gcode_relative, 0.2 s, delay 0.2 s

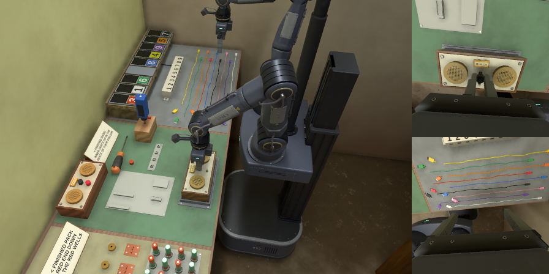R 323 -307 1092, 0 0 -100, 0 -100 0, 110. L 315 307 921, 0 0 -100, 2 -100 0, 17. Base. Camera 177 1069 1890, 10 -68 -72, -99 -17 2

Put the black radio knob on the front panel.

T2 G91 G1 X-0.8 Y-0.5 Z-6.7 A0.0 B0.0 C0.0 S0.0
